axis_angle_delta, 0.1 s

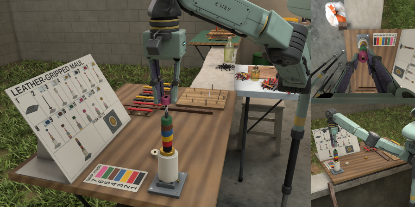R 711 361 257, 0 0 -100, 94 -34 0, 23. Base. Camera 735 983 492, 0 -92 -38, -100 1 -4

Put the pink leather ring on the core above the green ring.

position: 0.0 0.0 -0.5; rotation: 0.26 -0.11 -0.96 0.1; gripper: 1.4
base: 0.0 0.0 0.0
